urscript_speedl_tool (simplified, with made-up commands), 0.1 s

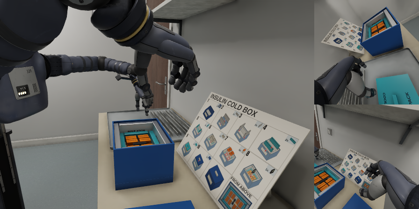R 10 65 363, 1 88 47, 85 -26 46, 44, tips 15 17 124, 21 76 125, 4 76 125, -13 76 121, -27 79 109. L -71 305 945, 0 100 -1, -58 1 81, 49, tips 15 -3 124, 14 -90 125, 6 -43 74, -10 -40 66, -22 -39 60. Base. Camera 435, 0 27 96, 100 -2 0

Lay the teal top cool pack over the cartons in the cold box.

right: speedl(in_tool([0.000, 0.000, 0.000, 0.00, 0.00, 0.00]), a=5)
right: rq_move(140)
right: set_thumb([0.000, 0.000, 0.000])
right: set_index([0.000, 0.000, 0.000])
right: set_middle([0.000, 0.000, 0.000])
right: set_ring([0.000, 0.000, 0.000])
right: set_little([0.000, 0.000, 0.000])
left: speedl(in_tool([0.049, 0.191, 0.102, 0.00, 0.00, 0.70]), a=5)
left: rq_move(125)
left: set_thumb([0.000, 0.000, 0.000])
left: set_index([0.000, 0.000, 0.000])
left: set_middle([0.000, 0.000, 0.000])
left: set_ring([0.000, 0.000, 0.000])
left: set_little([0.000, 0.000, 0.000])
set_base([0.000, 0.000, 0.00])
